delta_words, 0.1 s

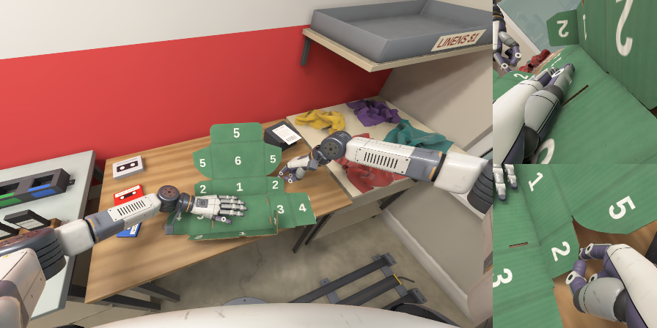R 182 591 400, 4 96 -27, -73 22 64, 0, tips 32 78 94, 28 110 121, 6 41 64, -10 37 59, -22 38 54. L -88 694 309, 45 89 0, -89 45 1, 29, tips 54 -105 74, 27 -143 97, 4 -153 102, -18 -145 98, -40 -122 86. Base. Camera 1379, 0 76 65, 100 0 0

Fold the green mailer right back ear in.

R left 5 up 12 near 26 tipaway 0t500500500i500500500m500500500r500500500l500500500 L left 3 down 8 near 2 tipleft 2 close 3t502501501i500504504m500505505r501502503l500498495 B500500500
